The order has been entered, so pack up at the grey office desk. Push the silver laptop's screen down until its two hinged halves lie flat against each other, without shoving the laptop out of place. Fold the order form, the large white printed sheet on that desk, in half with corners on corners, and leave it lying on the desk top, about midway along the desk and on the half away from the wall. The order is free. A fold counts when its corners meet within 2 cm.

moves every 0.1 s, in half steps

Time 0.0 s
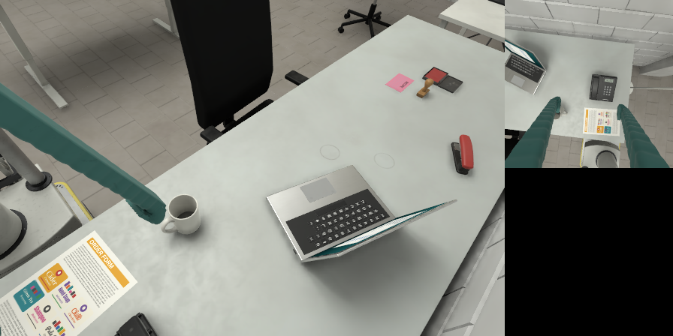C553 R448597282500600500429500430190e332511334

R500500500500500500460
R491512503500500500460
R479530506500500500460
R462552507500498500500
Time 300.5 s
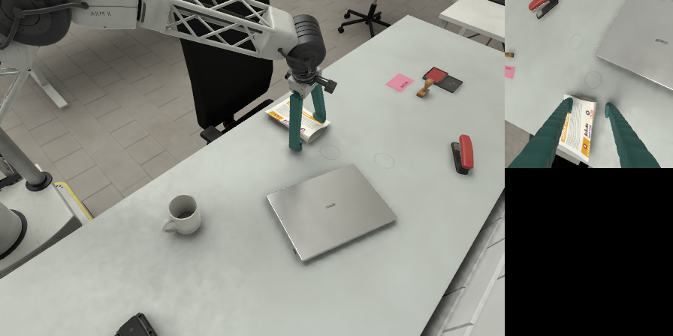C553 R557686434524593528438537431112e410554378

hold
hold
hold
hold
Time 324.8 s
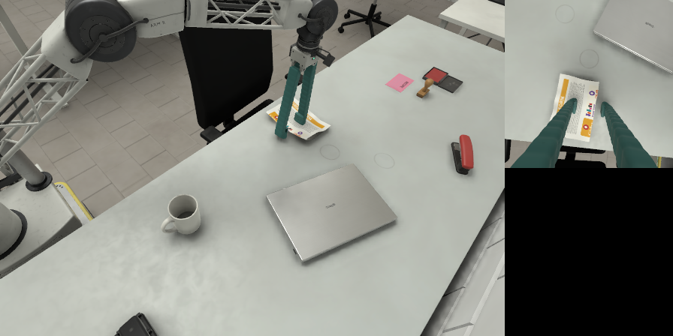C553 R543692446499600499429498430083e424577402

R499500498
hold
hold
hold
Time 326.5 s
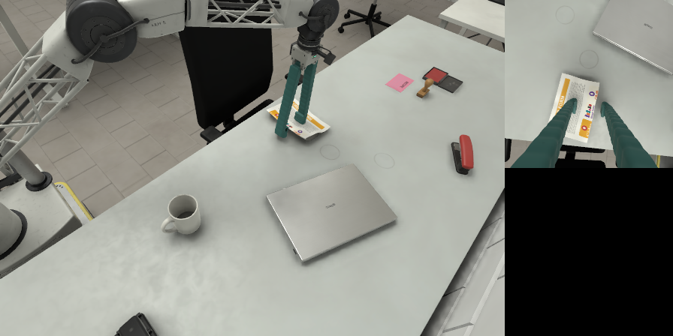C553 R543691446498600499429498430082e425577402

R500496500
hold
R497496499
R497496499
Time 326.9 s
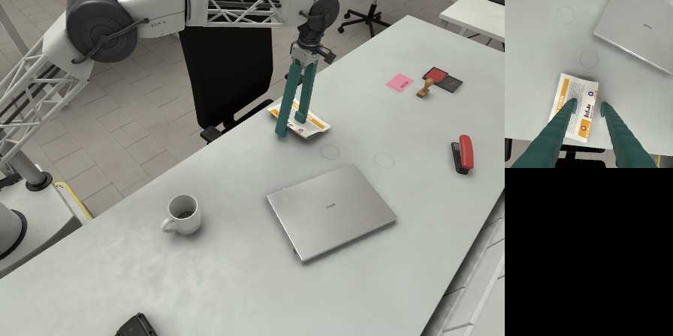C553 R543691446498600499429498430082e425577402

hold
R500496500
R500496500
hold
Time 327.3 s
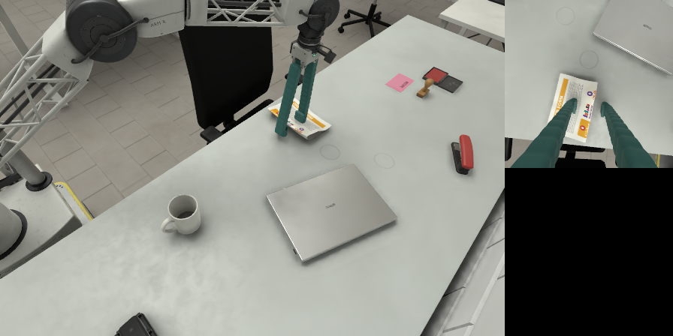C553 R543690446498600499429498430082e425577402

R499496498
hold
hold
hold
R500498500
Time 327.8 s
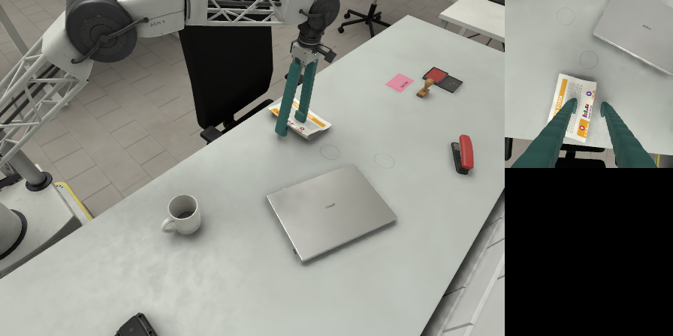C553 R543690446498600499429498430082e424577402

R500496500
hold
R500496500
R500494500
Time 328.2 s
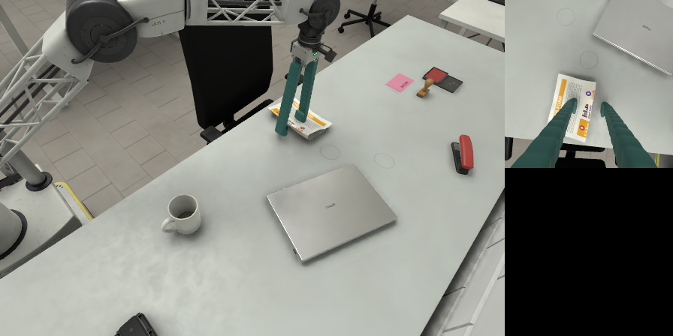C553 R543689446498600499429498430082e425577402

hold
R500494500
hold
R498494501
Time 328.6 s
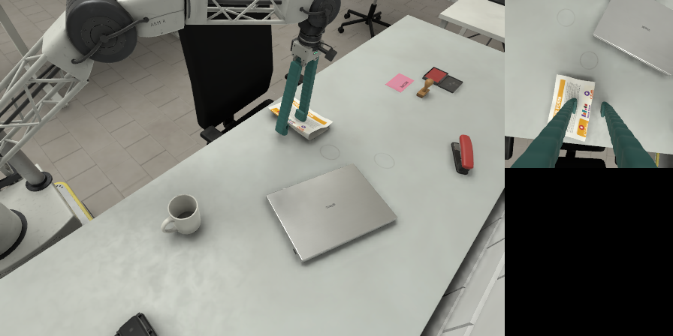C553 R543688446498600499429498430082e425577402

hold
R499494498
hold
R499494498
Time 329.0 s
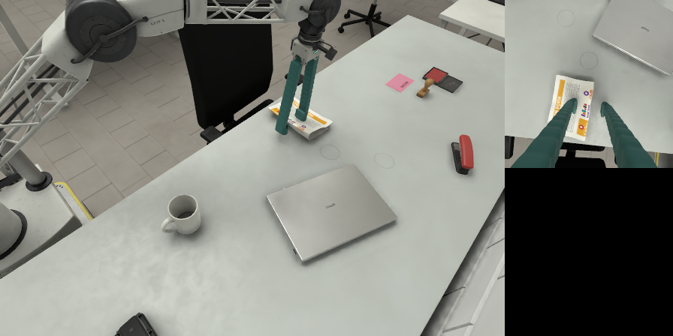C553 R543687446498600499429498430082e424577402

R500494500
R500494500
R500496500
R497494499
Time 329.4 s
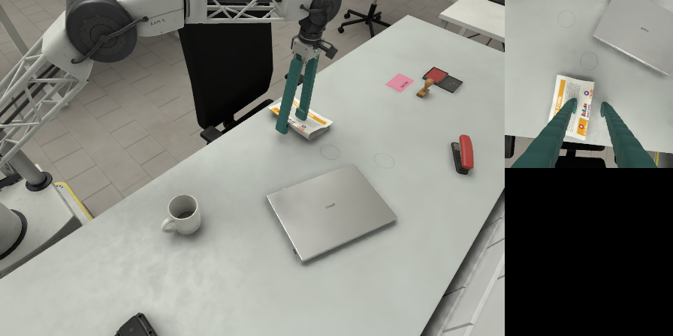C553 R543686446498600499429498430082e424577402

R497492499
R498488501
R500488500
R500484500
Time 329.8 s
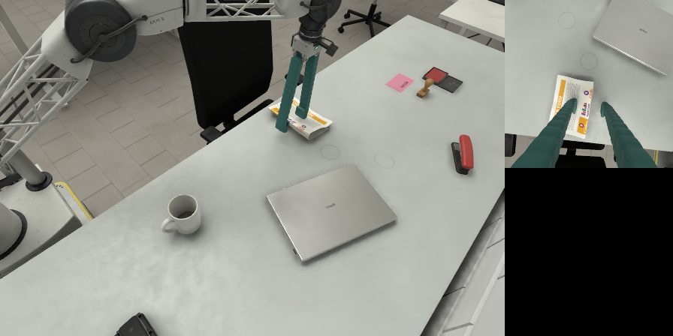C553 R543685446498600499429498430082e424577402

R499480498
R500472500
R500468500
R500468500
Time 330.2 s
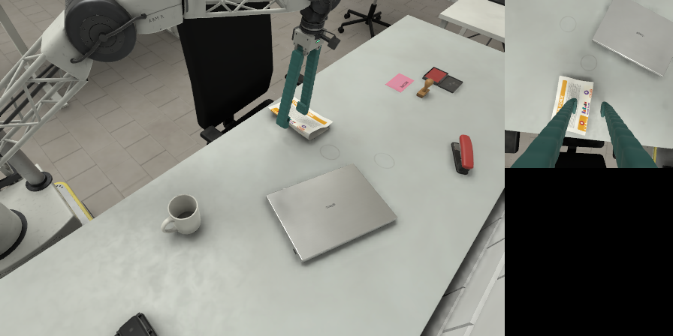C553 R543679446498600499429498430082e424577402

R500470500
R499482498
hold
hold
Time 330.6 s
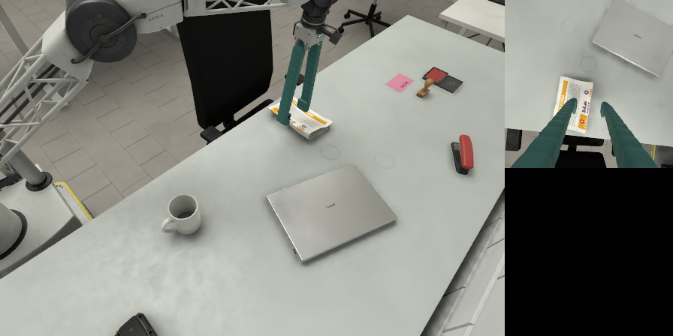C553 R543676446498600499429498430082e424577402

R498498501
hold
hold
R502484506499494498517
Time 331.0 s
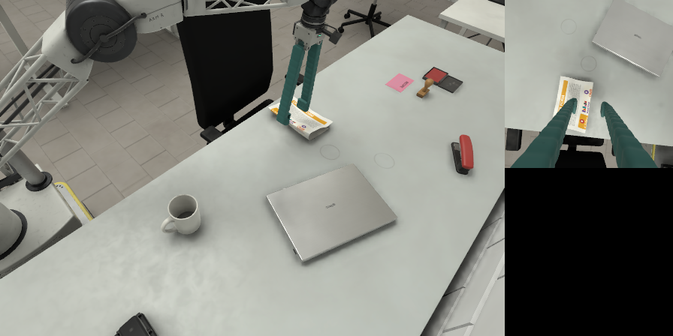C553 R543676446498600499429498430082e424577402

R503472509500488494500
R502474512500478487500
R503484508500472483540
R503492508502468482540
